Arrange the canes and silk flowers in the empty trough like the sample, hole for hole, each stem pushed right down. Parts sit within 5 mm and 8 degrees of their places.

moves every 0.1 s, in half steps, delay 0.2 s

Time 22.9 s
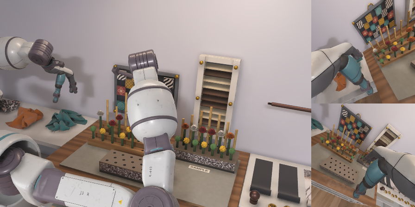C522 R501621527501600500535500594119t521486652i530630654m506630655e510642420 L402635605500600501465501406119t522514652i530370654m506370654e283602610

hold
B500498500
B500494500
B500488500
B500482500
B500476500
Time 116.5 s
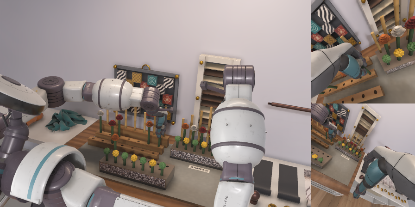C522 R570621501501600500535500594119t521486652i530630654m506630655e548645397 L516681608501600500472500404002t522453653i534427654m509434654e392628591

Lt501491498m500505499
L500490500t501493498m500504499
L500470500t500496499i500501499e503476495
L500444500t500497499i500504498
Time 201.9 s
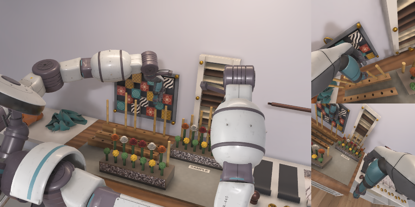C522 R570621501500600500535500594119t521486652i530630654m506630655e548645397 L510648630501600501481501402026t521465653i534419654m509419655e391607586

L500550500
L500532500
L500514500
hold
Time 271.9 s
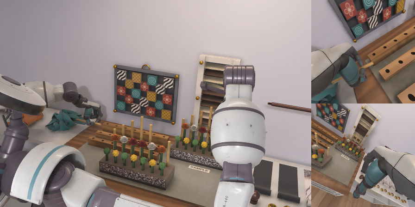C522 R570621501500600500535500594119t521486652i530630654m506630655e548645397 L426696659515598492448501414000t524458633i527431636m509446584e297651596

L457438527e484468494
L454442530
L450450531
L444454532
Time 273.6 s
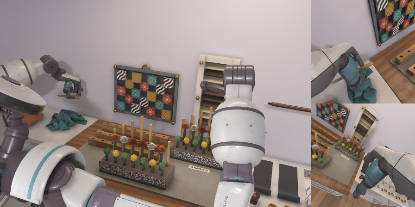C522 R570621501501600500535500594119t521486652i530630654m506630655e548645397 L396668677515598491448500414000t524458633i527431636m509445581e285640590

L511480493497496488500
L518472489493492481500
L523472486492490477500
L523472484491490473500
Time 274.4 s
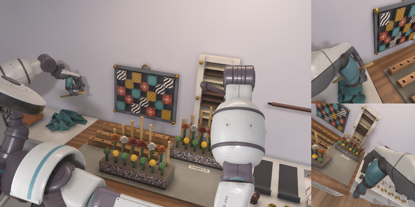C522 R570621501500600500535500594119t521486652i530630654m506630655e548645397 L402660673536592487456505410000t524458633i527431636m509445581e282642589

L522486488491488473500
L522488488491488473500
L522488488493490471500
L524490488493490471500
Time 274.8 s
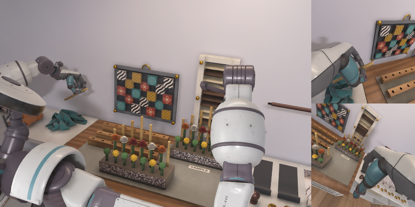C522 R570621501500600500535500594119t521486652i530630654m506630655e549645397 L408656671554583485464507407000t524458633i527431636m509445581e279645588

L524492488491490473500
L524490488491490473500e487512491
L524492488491490471500
L524492488491490471500
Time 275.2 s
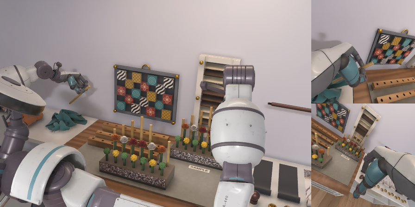C522 R570621501500600500535500594119t521486652i530630654m506630655e549645397 L413653668570570486473508404000t524458633i527431636m509445581e277649586

L524496488491490473500
L526496489491488473500
L528496487491488471500
L530496486491490471500
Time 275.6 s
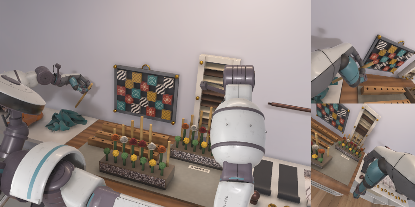C522 R570621501501600500535500594119t521486652i530630654m506630655e548645397 L419651666583554487481506402000t524458633i527431636m509445581e275652585

L530496486493490473500
L532498486491490473500e509534502
L533498485491490471500e513542503
L535500485491490471500e522556505
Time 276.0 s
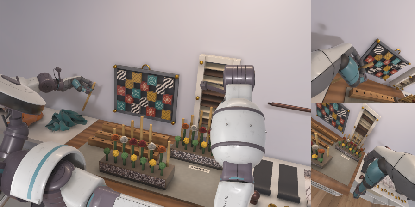C522 R570621501501600500535500594119t521486652i530630654m506630655e548645397 L425649664593536492490503401000t524458633i527431636m509445581e275657584

L539502484491490473500
L541504484491490473500
L545506483493490473500
L551512483494490477500
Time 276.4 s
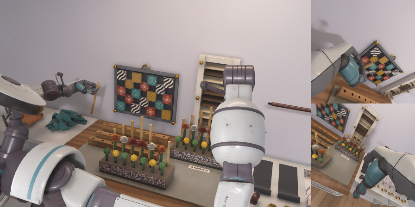C522 R570621501501600500535500594119t521486652i530630654m506630655e548645397 L432648661598518497497498400000t524458633i527431636m509445581e279668585

L555518482496492483500e564586501
L546524486498496490500
L531524492
L514516497
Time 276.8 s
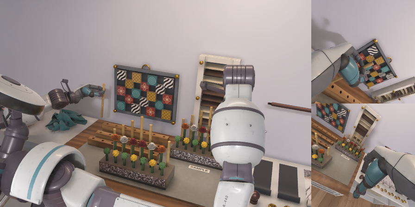C522 R570621501501600500535500594119t521486652i530630654m506630655e548645397 L442649658600502502502494400000t524458633i527431636m509445581e291686586

hold
L500500500
hold
hold
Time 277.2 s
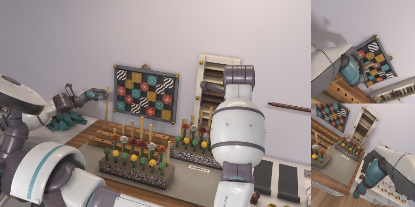C522 R570621501501600500535500594119t521486652i530630654m506630655e548645397 L446653657600501503503494400000t524458633i527431636m509445581e295691585

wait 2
L505514505
L510526508
L510530506
L505520503
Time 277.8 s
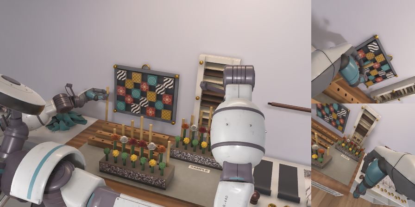C522 R570621501501600500535500594119t521486652i530630654m506630655e548645397 L447653657600501503503494400000t524458633i527431636m509445581e295691585

L502518500
L500522498500500498500
L496530499499500496500e497520488
L492536502499500494500
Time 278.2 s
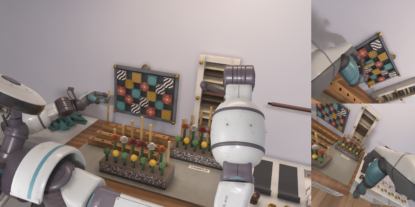C522 R570621501501600500535500594119t521486652i530630654m506630655e548645397 L448658658600501503503494400000t524458633i527431636m509445581e297695584

L490548500500500494500
L492558500500500494500
L496546499
L500526500
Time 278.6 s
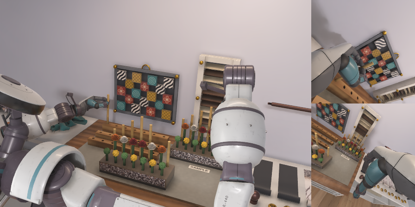C522 R570621501500600500535500594119t521486652i530630654m506630655e548645397 L447666658600498503503493400000t524458633i527431636m509445581e296700581

hold
hold
L500502500
hold
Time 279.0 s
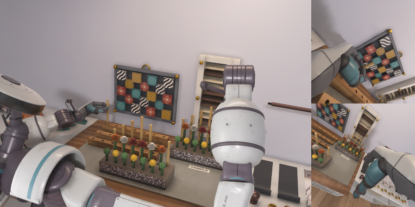C522 R570621501501600500535500594119t521486652i530630654m506630655e548645397 L446672658600496503502493400000t525458633i527431636m509445581e296706578

Lt500497499
Lt500499500i500501500
Lt500501500i500499500
hold
Lt500501500i500499500
Lt500501500i500499500
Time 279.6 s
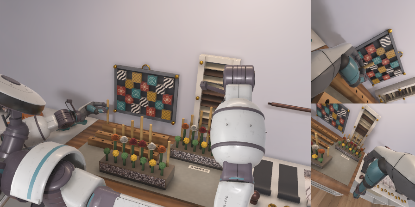C522 R570621501501600500535500594119t521486652i530630654m506630655e548645397 L446672658600496503502493400000t525459634i527431636m509445581e296706578

Lt500503500i499497500
Lt500506500i499492500m500501504
Lt500509500i499488499m500500507
Lt500510500i499487499m500500508
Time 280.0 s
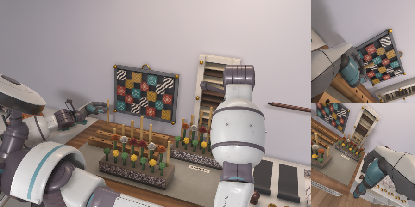C522 R570621501501600500535500594119t521486652i530630654m506630655e548645397 L446672658600496503502493400002t525460633i527429636m509445581e296706578

Lm500500507
Lt499502500i499496500m500500505
Lt500499500
Lm500500502
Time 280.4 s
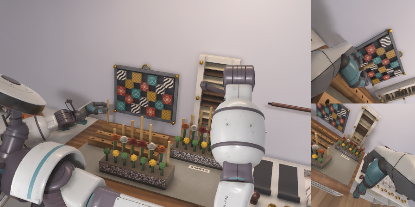C522 R570621501501600500535500594119t521486652i530630654m506630655e548645397 L446672658600496503502493400019t525471633i526415635m509446589e296706578

L498498500t500499500
L489490499
L477480500
L469464499e467466506
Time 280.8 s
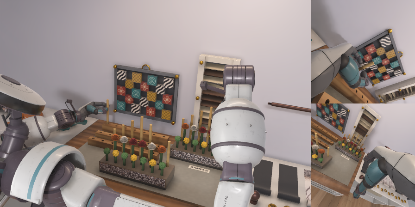C522 R570621501501600500535500594119t521486652i530630654m506630655e548645397 L446672658600496503502493400019t524470633i525414635m509446593e296706578

L465452499e463456509
L467442498e464450511
L471432499e468446512
L477426500
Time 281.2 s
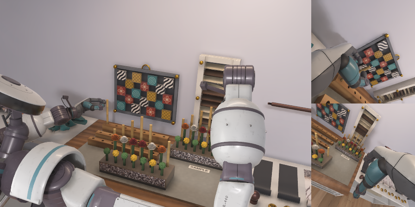C522 R570621501500600500535500594119t521486652i530630654m506630655e548645397 L441666658600496503503493400019t524470633i525414635m509446593e291701579

L482426500
L490442500
L496460501
L500482500
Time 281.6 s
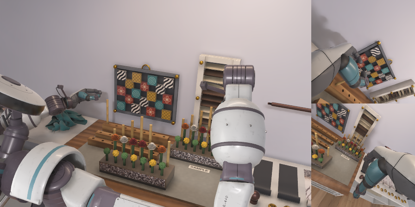C522 R570621501501600500535500594119t521486652i530630654m506630655e549645397 L435651657600496503503493400019t524470633i525414635m509446593e286690581

hold
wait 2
Lt500501501i500499502m500500501
Lt501507510i500490512m499498514
Lt501521519i503473519m498488538
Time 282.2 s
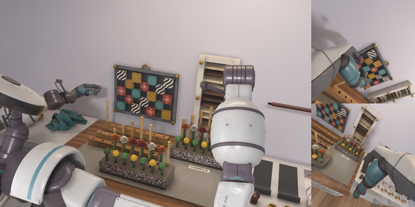C522 R570621501501600500535500594119t521486652i530630654m506630655e549645397 L435646657600496503502493400019t524470633i525414635m509446593e285687582

Lt499534518i503463515m499453556
Lt500534509i506469506m501429545
Lt497522500i507485499m502447523
Lt497511498i505496499m502470502
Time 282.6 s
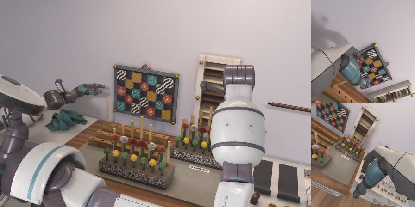C522 R570621501501600500535500594119t521486652i530630654m506630655e549645397 L435646657600496503502493400060t525490652i527386655m507433633e285687582

Lm501487499
Li501496499
Lt500495501i501500500m500502500
L502496500500500506500t500491501i500505500m500509500
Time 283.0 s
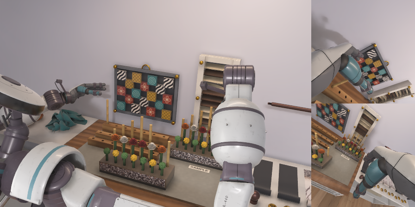C522 R570621501501600500535500594119t521486652i530630654m506630655e549645397 L435646657600496503502493400118t521513652i533373655m509375654e285687582

L504492501501502512500t500489501i500509501m500512500
L506486500503504522500t500489500i500510500m500511500e486426518
L508490500504504532500t500489500i500509500m500511500e487406522
L506484499505504538500t500489500i500510500m500511500e491396523
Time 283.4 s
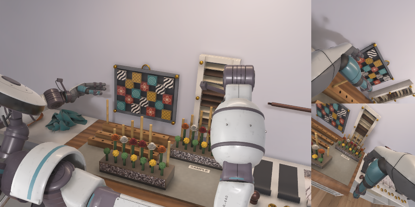C522 R570621501501600500535500594119t521486652i530630654m506630655e548645397 L435645657600499502502494400105t521505653i533378655m509380654e285684584

L506488499504506540500t500489500i500510500m500511500
L506486500504506542500t500489500i500511500m500511500
L508486500504506542500t500489500i500510500m500511500
L510486500506506542500t500490500i500511500m500511500
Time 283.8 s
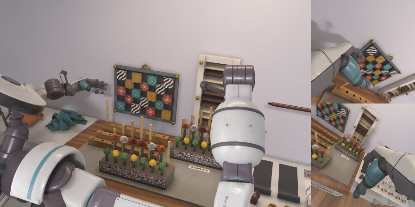C522 R570621501501600500535500594119t521486652i530630654m506630655e548645397 L437644657597523499500497400078t521491653i533390655m509394655e283665588

L510488500506506540500t500491500i500511500m500511500
L510488500506506540500t500491500i500511500m500511500
L510490500504506540500t500491500i500511500m500511500e540436519
L510488500504504542500t500491500i500511500m500505500
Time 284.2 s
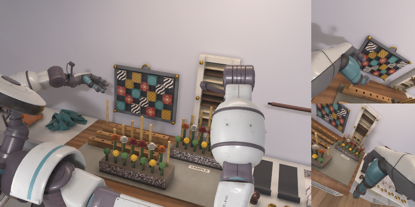C522 R570621501501600500535500594119t521486652i530630654m506630655e549645397 L438643657587549497496500400052t521479653i533404655m509408655e287652592

L512488499506504542500t500492500i500506500m500504500
L512490499506506540500t500497500i500505500
L513490501506506540500t500497500
L513490501506506540500t500498499i500503499m500502499
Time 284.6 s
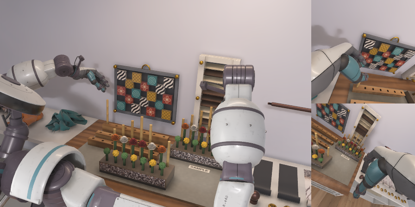C522 R570621501501600500535500594119t521486652i530630654m506630655e548645397 L440641656569572496493501400031t521468653i533417655m509417655e296640595

L514492499506504540500t500499500i500500499m501500500e561440512
L514492499506504540500t500499500
L514490499506506542500i500499500
L516492498506506542500
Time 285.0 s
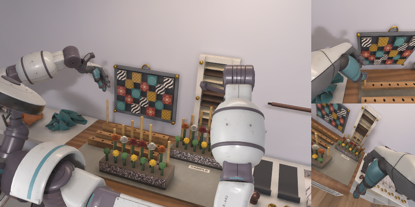C522 R570621501501600500535500594119t521486652i530630654m506630655e548645397 L441641657547588496488502401025t522465653i533420654m509419654e307630598

L516496498506506540500m499500500
L516496498505504538500
L516496498504504534500
L514500497504504526500e547466497
